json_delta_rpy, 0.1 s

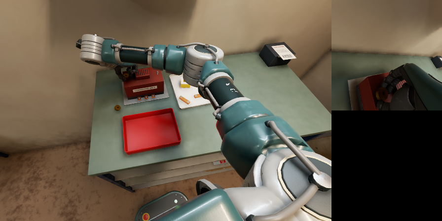R 634 -77 118, -1 0 -100, 53 -85 -1, 22, tips 15 26 125, 24 64 125, 6 60 125, -10 41 66, -22 39 59. Base. Head -24 57. Camera 118 -30 604, 49 -22 -84, -41 -91 0

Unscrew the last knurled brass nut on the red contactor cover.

{"arm": {"position": {"x": -0.5, "y": -0.5, "z": 0.4}, "rotation": {"roll": 0.0, "pitch": 0.1, "yaw": 11.4}, "grip": 0.05, "index": {"index_x": 0.0, "index_y": 1.2, "index_z": 0.4}, "ring": {"ring_x": 0.0, "ring_y": 0.0, "ring_z": -1.0}}}
